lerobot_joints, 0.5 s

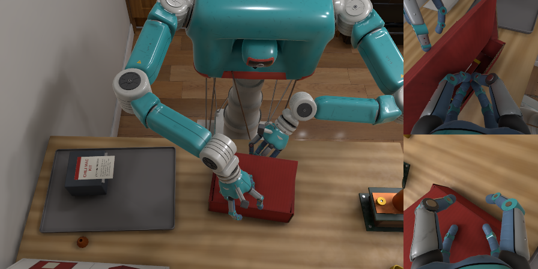R joints 84 36 -69 77 -92 65 -10, 585 -46 946, 24 38 -89, -34 -83 -44, 73, tips 0 -43 123, 43 0 123, 0 43 123, -46 0 123. L joints 73 41 -74 121 -138 57 -3, 437 -12 917, 45 -56 -69, -42 -82 40, 7, tips 0 10 123, 8 0 123, 0 -10 124, -10 0 123. Torso joints 404. Base. Camera 944 -151 1899, -51 -2 -86, -3 100 0
{"right_j1.pos": 84.2, "right_j2.pos": 35.8, "right_j3.pos": -68.6, "right_j4.pos": 76.6, "right_j5.pos": -91.8, "right_j6.pos": 65.3, "right_j7.pos": -9.8, "right_grip.pos": 58, "right_thumb_x.pos": 0.0, "right_thumb_y.pos": -43.3, "right_thumb_z.pos": 123.2, "right_index_x.pos": 43.3, "right_index_y.pos": 0.0, "right_index_z.pos": 123.1, "right_middle_x.pos": 0.0, "right_middle_y.pos": 43.3, "right_middle_z.pos": 123.5, "right_ring_x.pos": -46.4, "right_ring_y.pos": 0.0, "right_ring_z.pos": 123.3, "left_j1.pos": 73.1, "left_j2.pos": 41.1, "left_j3.pos": -73.6, "left_j4.pos": 121.5, "left_j5.pos": -137.7, "left_j6.pos": 57.0, "left_j7.pos": -3.0, "left_grip.pos": 6, "left_thumb_x.pos": 0.0, "left_thumb_y.pos": 10.1, "left_thumb_z.pos": 123.5, "left_index_x.pos": 8.5, "left_index_y.pos": 0.0, "left_index_z.pos": 122.8, "left_middle_x.pos": 0.0, "left_middle_y.pos": -10.3, "left_middle_z.pos": 123.5, "left_ring_x.pos": -9.6, "left_ring_y.pos": 0.0, "left_ring_z.pos": 123.1, "t1.pos": 403.5, "forward.pos": 0.0, "left.pos": 0.0, "turn_left.pos": 0.0}

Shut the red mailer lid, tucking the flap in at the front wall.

{"right_j1.pos": 83.9, "right_j2.pos": 36.0, "right_j3.pos": -70.2, "right_j4.pos": 79.3, "right_j5.pos": -94.7, "right_j6.pos": 64.5, "right_j7.pos": -7.3, "right_grip.pos": 58, "right_thumb_x.pos": 0.0, "right_thumb_y.pos": -43.0, "right_thumb_z.pos": 123.2, "right_index_x.pos": 43.2, "right_index_y.pos": 0.0, "right_index_z.pos": 123.0, "right_middle_x.pos": 0.0, "right_middle_y.pos": 43.3, "right_middle_z.pos": 123.5, "right_ring_x.pos": -53.7, "right_ring_y.pos": 0.0, "right_ring_z.pos": 123.0, "left_j1.pos": 70.1, "left_j2.pos": 40.4, "left_j3.pos": -74.2, "left_j4.pos": 124.1, "left_j5.pos": -149.4, "left_j6.pos": 59.1, "left_j7.pos": -0.9, "left_grip.pos": 5, "left_thumb_x.pos": 0.0, "left_thumb_y.pos": 9.9, "left_thumb_z.pos": 123.4, "left_index_x.pos": 14.9, "left_index_y.pos": 0.0, "left_index_z.pos": 124.7, "left_middle_x.pos": 0.0, "left_middle_y.pos": -9.9, "left_middle_z.pos": 123.4, "left_ring_x.pos": -10.2, "left_ring_y.pos": 0.0, "left_ring_z.pos": 123.3, "t1.pos": 403.3, "forward.pos": 0.2, "left.pos": 0.0, "turn_left.pos": 0.0}
